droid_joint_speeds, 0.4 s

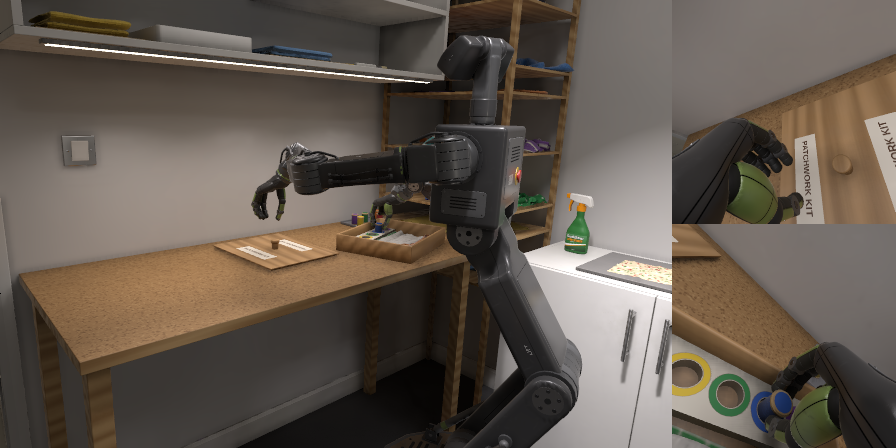R joints -2 42 5 120 27 -70 25, 456 -370 53, 17 -3 -99, 97 -14 17, 23, tips 15 25 124, 24 63 126, 6 63 125, -10 43 56, -22 42 51. L joints 80 17 -79 73 47 -75 62, 640 57 136, 0 0 -100, -100 -8 0, 31, tips 15 -24 124, 21 -70 125, 4 -70 126, -13 -70 122, -27 -72 109. Torso joints 463. Base. Camera -270 1279 453, 47 -85 -22, -87 -49 3

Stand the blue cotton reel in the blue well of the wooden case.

[0.00, -0.01, -0.01, -0.02, -0.01, 0.02, 0.00, 0.92, 0.000, 0.000, 0.000, 0.000, 0.000, 0.000, 0.000, 0.000, 0.000, 0.000, 0.000, 0.000, 0.000, 0.000, 0.000, 0.00, 0.00, 0.00, -0.01, 0.00, 0.00, 0.00, 0.68, 0.000, 0.000, 0.000, 0.000, 0.000, 0.000, 0.000, 0.000, 0.000, 0.000, 0.000, 0.000, 0.000, 0.000, 0.000, 0.000, 0.000, 0.000, 0.000]
